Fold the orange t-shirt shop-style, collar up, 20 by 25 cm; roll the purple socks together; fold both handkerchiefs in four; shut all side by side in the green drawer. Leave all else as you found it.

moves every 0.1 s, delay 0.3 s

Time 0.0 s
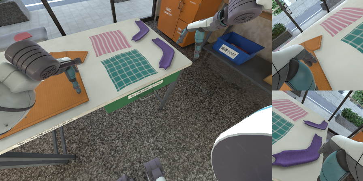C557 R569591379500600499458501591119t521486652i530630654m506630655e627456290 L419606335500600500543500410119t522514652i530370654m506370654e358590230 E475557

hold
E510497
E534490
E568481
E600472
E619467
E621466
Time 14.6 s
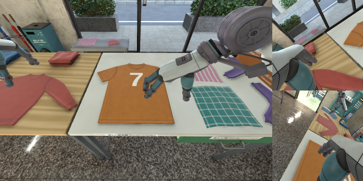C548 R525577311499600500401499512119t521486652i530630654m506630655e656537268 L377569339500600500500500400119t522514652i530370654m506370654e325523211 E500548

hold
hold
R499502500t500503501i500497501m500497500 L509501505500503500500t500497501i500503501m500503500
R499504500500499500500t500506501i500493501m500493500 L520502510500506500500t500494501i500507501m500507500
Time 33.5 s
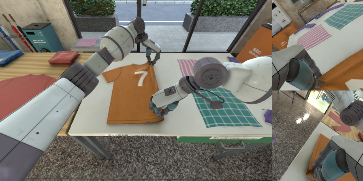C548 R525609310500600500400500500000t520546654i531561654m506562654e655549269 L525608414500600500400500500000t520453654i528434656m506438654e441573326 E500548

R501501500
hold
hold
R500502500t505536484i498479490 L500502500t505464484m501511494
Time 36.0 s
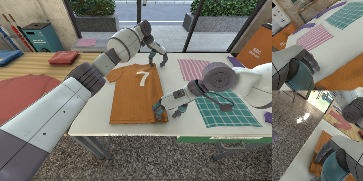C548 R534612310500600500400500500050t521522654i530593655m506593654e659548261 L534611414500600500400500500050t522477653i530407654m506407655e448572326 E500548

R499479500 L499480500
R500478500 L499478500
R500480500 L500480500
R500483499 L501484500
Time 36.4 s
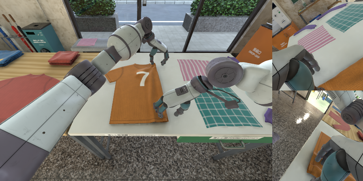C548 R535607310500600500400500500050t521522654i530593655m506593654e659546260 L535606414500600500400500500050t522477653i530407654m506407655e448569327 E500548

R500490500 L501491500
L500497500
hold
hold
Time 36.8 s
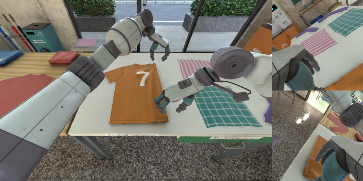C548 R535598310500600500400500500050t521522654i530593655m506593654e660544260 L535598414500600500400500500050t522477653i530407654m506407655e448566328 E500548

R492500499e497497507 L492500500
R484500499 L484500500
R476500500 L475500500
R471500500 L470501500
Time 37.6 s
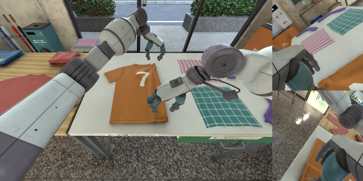C548 R525598310500600500400500500050t521522654i530593655m506593654e655544269 L525597414500600500400500500050t522477653i530407654m506407655e441568328 E500548

R466500499e476502531 L466500500
R467500499e475502530 L466501500
R467501500e474502529 L466501500
R467502500e473502528 L467501499
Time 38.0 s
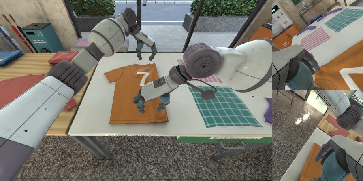C548 R511597310500600500400500500050t521522654i530593655m506593654e646545283 L511597414501600501400501500050t522477653i530407654m506407655e429570326 E500548

R467503500e475504526 L466503500
R469506500e474505524 L467506500
R473514500e476508520 L471513500499500499500
R479520500 L476519500
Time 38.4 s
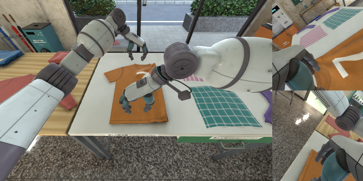C548 R497598310500600500400500500050t521522654i530593655m506593654e635546296 L496597414501600501400501500050t522477653i530407654m506407655e419572324 E500548

R489524500 L487524500500500500500
R497525500 L496524500
R501522500 L501522499
R501516500 L501516500
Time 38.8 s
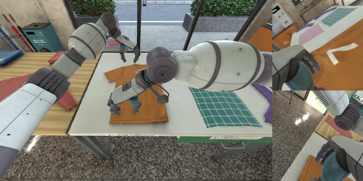C548 R485603310501600500400501500050t521522654i530593655m506593654e624549305 L484602414502600500400502500050t522477653i530407654m506407655e412575321 E500548

R500508500 L500509500
hold
R500500500
hold
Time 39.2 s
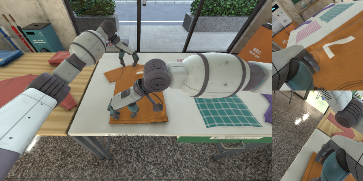C548 R484612310500600500400500500050t521522654i530593655m506593654e623555305 L483611414502600500400502500050t522477653i530407654m506407655e411579319 E500548

hold
R500502500 L500503500
R500505500 L500505500
R500506500 L500506500
R500504500 L500505500
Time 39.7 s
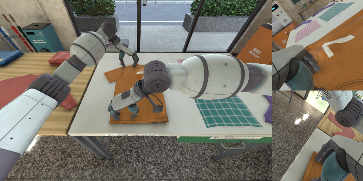C548 R484613310500600500400500500050t521522654i530593655m506593654e623555305 L483612414502600500400502500050t522477653i530407654m506407655e411579319 E500548

R500502500
hold
R500502501
hold
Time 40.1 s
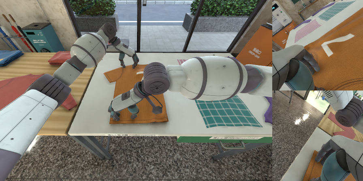C548 R484615310500600500400500500050t521522654i530593655m506593654e623556305 L483614414502600501400502500050t521477653i530407654m506407655e411580319 E500548

Rt500504500i500498500m500498500 L500503501t500499501m500502500
R501502500t500507500i500494500m500495500 L501503501t500496500i500504500m500505500
R503502500 L502503501m500505500
R503503501t500506500i500494500m500495500 L503504500t500495500i500504500m500505500
R503503501t500505500i500494500m500495500 L504503500t500495500i500504500m500505500
R504502501t500505500i500494500m500495500e504497497 L504503500i500504500m500505500
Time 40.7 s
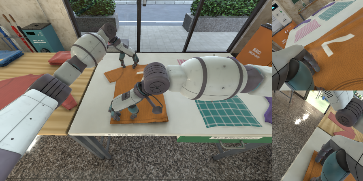C548 R485615310500600500400500500044t521526654i530590655m506590654e623556305 L483614414501600501400501500046t521476653i530409654m506410655e412580319 E500548

R504503501t500505500i500494500m500495500 L504504501t500495500i500504500m500505500
R503503500t500505500i500494500m500495500 L504503501t500495500i500504500m500505500
R504502500t500505500i500494500m500495500 L504503500t500495500i500504500m500505500
R504503501t500505500i500494500m500495500 L503503500t500495500i500504500m500505500
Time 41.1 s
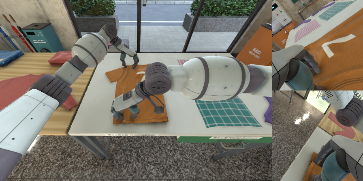C548 R486615310500600500400500500031t521532654i530583655m506584654e625556304 L484614414501600501400501500037t521472653i530414654m506416655e412580319 E500548

R503503501t500505500i500494500m500495500 L504503500t500495500i500504501m500505500
R503503500t500505500i500493500m500495500 L504503501t500495500i500504501m500505500
R504503500t500506500i500493500m500495500 L504503501t500495500i500505500m500505500
R504503501t500506499i500493499m500495500 L504504501t500494500i500506500m500505500
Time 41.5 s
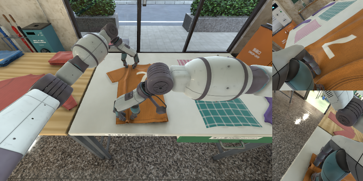C548 R487615310500600500400500500019t521537654i530576655m506578654e626555303 L486614414501600501400501500027t521468653i529419654m506422655e413580319 E500548

R504503501t500506500i500493499m500495500 L504504500t500494500i500506500m500506500
R503503501t500506500i500493500m500495500 L504503500t500494500i500506500m500506500
R503502500i500494500m500495500 L503503501t500494500i500506500m500506500
R503503500t500506500i500494499m500495500 L503503501t500494500i500506500m500506500
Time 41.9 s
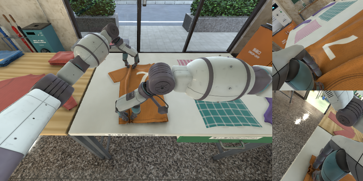C548 R489615310500600500400500500007t521543653i530568655m506572654e627555302 L487614414501600501400501500015t521462654i529426655m506428655e414580320 E500548

R503503501t500507499m500494499 Lt500494500i500506500m500506500
Rt500503499m500494500 Lt500493499i500507499m500506499
Rm500494500 L501504501t501491497i500506498m500504498
R501503500500500500500t501512497i499492497m500497498 Lt502477492i500515494m501508495
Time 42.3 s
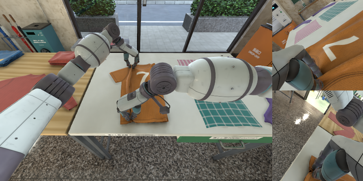C548 R490615310500600500400500500000t521546654i530565656m506567655e628555301 L489614414502600501400502500003t521457654i529433655m506434655e415580320 E500548

Rt503525492i499484494m500495496 Lt504465487i499521491m501512494
Rt504536486i498477490m501492494 Lt504462484i499523489m501513493
Rt505537484i498475489m501490494
Rt505535484m501489494
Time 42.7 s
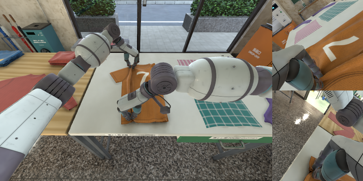C548 R490615310500600500400500500000t521546654i530564655m506564655e629555301 L489614414502600501400502500000t521457654i530435655m506436655e415580320 E500548

Li500524489m503511494
hold
hold
hold
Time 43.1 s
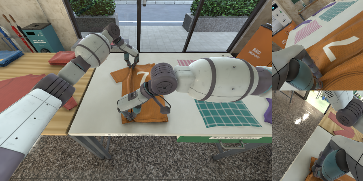C548 R490615310500600500400500500000t519550654i530557653m505565655e629555300 L489614414501600501400501500000t521456654i528435655m504439654e415580320 E500548

R501499500 L500499500
R502494500 L502493500
R502488500 L503487501500500501500
R503484499 L505482500
R506482499 L507480499500500501500
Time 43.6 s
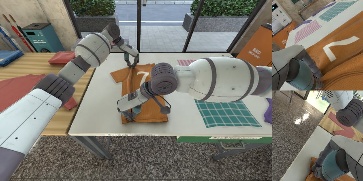C548 R490615310500600500400500500000t519550653i530558653m505565655e629555300 L489614414502600501400501500000t522456654i529436655m506439654e415580320 E500548

R508483499e508488495 L510480499
R510484499e509487494 L513481499
R512485498 L515484499e506489506
R513486498 L515484499
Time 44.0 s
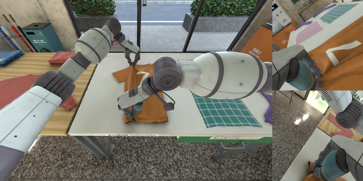C548 R492608310500600500400500500000t519550653i530558653m505565655e631552299 L491607414500600501400500500000t522456654i529436655m506439654e416577321 E500548

R513486499 L515483499
R513486499 L515485498
R513486499 L515485499
R513487498 L515484499
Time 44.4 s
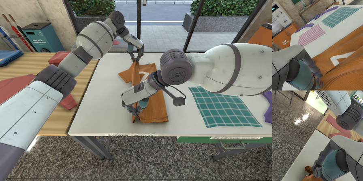C548 R497602309500600500400500500000t519550653i530558653m505565655e635547296 L497599413500600501400500500000t522456654i529436655m506439654e419572323 E500548

R513487499 L515484499
R512487499 L513485499
R511489499 L512487499
R509491499 L510490499
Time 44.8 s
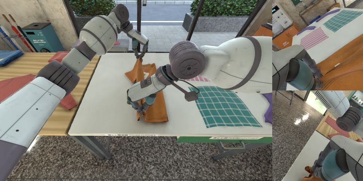C548 R503596309500600500400500500000t519550653i530558653m505565655e640544291 L503592413500600500400500500000t522456654i529436655m506439654e423569325 E500548

R507493499 L507493499
L504496500
hold
hold
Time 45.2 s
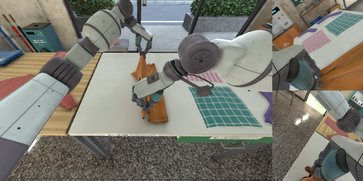C548 R507591308500600500400500500000t519550653i530558653m505565655e643542287 L509587412500600500400500500000t522456654i529436655m506439654e427566327 E500548

hold
hold
hold
hold
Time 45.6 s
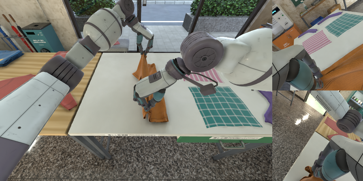C548 R508590308500600500400500500000t519550653i530558653m505565655e644542286 L510586412500600500400500500000t522456654i529436655m506439654e427565327 E500548

R502498500 L502497499
R504496499 L506494499
R506494498 L509490498
R508493498e507493492 L511487498
R508492499 L512486498
R508492499 L513486498
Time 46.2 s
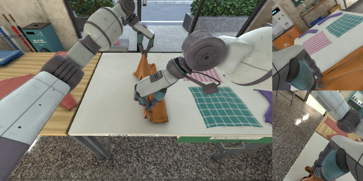C548 R509589308500600500400500500000t519550653i530558653m505565655e645541285 L511584412500600500400500500000t522456654i529436655m506439654e428565327 E500548

R508492498 L512486498
R508492498 L513486498
R508492498 L513485498
R508492498 L512486498
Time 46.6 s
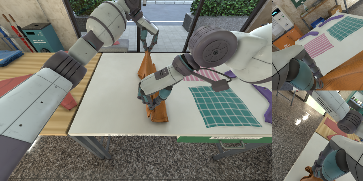C548 R513586307500600500400500500000t519550653i530558653m505565655e647539282 L516578411500600500400500500000t522456654i529436655m506439654e432562328 E500548

R507492498 L511487498
R507494499 L511489498
R505495499 L509490499
R504496499 L506493499
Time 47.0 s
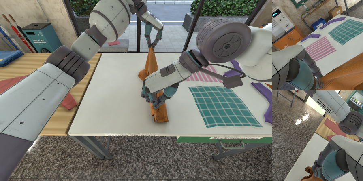C548 R516582306500600500400500500000t519550653i530558653m505565655e650538278 L522572410500600500400500500000t522456654i529436655m506439654e435558330 E500548

hold
L500499500
hold
L500500500
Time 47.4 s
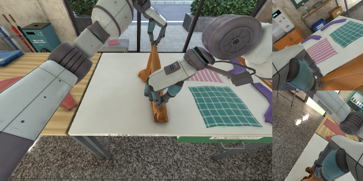C548 R518580306500600500400500500000t519550653i530558653m505565655e651537276 L525568409500600500400500500000t522456654i529436655m506439654e438555330 E500548

hold
hold
hold
hold
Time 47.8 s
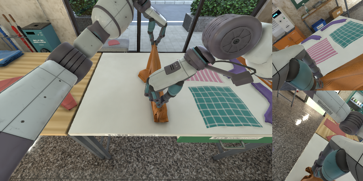C548 R518580306500600500400500500000t519550653i530558653m505565655e651537276 L525568409500600500400500500000t522456654i529436655m506439654e439555330 E500548

hold
hold
hold
hold
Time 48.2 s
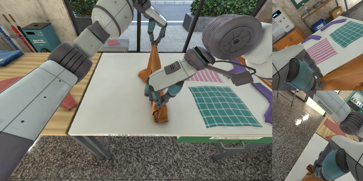C548 R518580306500600500400500500000t519550653i530558653m505565655e651537276 L525568409500600500400500500000t522456654i529436655m506439654e439555330 E500548

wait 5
R498501500 L497502501
R495504501 L494505501
R493506501 L491509501e491503499
R491507501 L489511502
R490508501 L487511502
R490509501 L488511501
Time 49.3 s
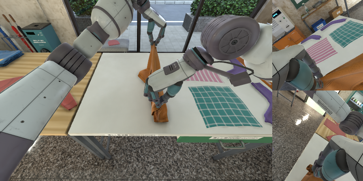C548 R517581306500600500400500500000t519550653i530558653m505565655e650538277 L524569410500600500400500500000t522456654i529436655m506439654e438556330 E500548

R490508501 L488511501
R490508501 L488512501
R490509501 L487512502
R490509501e493501509 L487512502
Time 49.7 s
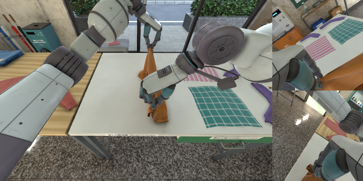C548 R513584307500600500400500500000t519550653i530558653m505565655e648539281 L519574410500600501400500500000t522456654i529436655m506439654e433559329 E500548

R490508501e493500509 L487512502
R491508502 L487512501
R491509501 L488511501
R491509501 L489512502
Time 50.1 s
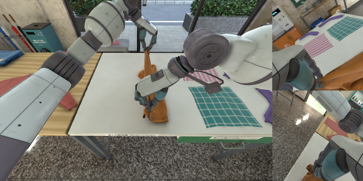C548 R509588307500600500400500500000t519550653i530558653m505565655e645541285 L513579411500600501400500500000t522456654i529436655m506439654e430562328 E500548

R491509502 L489512502
R491509501 L488513502
R491510501 L488513501
R491510501 L489514501
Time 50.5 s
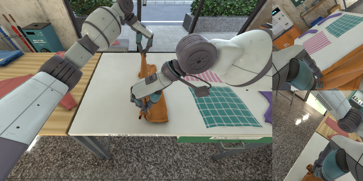C548 R505592308500600500400500500000t519550653i530558653m505565655e642542289 L508584412500600501400500500000t522456654i529436655m506439654e426565327 E500548

R492510501 L490513501
R493510501 L490514502
R493511501 L490514501
R492511501e495504506 L490514501
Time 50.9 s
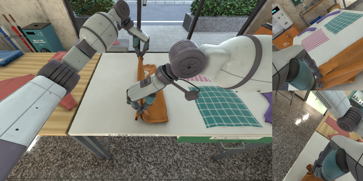C548 R501596308500600500400500500000t519550653i530558653m505565655e639544292 L503590412500600500400500500000t522456654i529436655m506439654e423569325 E500548

R492511500e494503506 L490514501
R492510501e494504506 L490514501
R493510501e495506505 L490514501
R493511501e495506505 L490514501
